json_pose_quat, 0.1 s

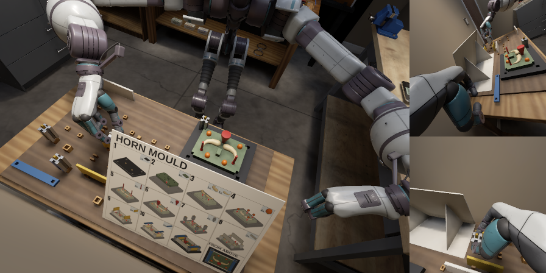R 833 -295 967, 18 47 -86, 97 -25 7, 9, tips 21 37 153, 23 77 155, 9 55 78. L 930 301 956, 2 -13 -99, -26 96 -14, 8, tips 24 -38 133, 26 -79 135, 9 -54 93. Base. Camera 1135 -41 1494, -57 1 -82, -16 98 13
{"right": {"position": [0.833, -0.295, 0.967], "rotation": [0.131, -0.758, -0.598, -0.225], "gripper": 0.009, "thumb": [0.021, 0.037, 0.153], "index": [0.023, 0.077, 0.155], "middle": [0.009, 0.055, 0.078]}, "left": {"position": [0.930, 0.301, 0.956], "rotation": [0.004, -0.130, 0.989, -0.068], "gripper": 0.008, "thumb": [0.024, -0.038, 0.133], "index": [0.026, -0.079, 0.135], "middle": [0.009, -0.054, 0.093]}, "base": [0.000, 0.000, 0.000]}

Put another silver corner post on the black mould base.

{"right": {"position": [0.794, -0.257, 0.966], "rotation": [0.135, -0.757, -0.599, -0.222], "gripper": 0.000, "thumb": [0.023, 0.050, 0.150], "index": [0.025, 0.064, 0.151]}, "left": {"rotation": [0.004, -0.130, 0.989, -0.067], "thumb": [0.024, -0.037, 0.133]}}
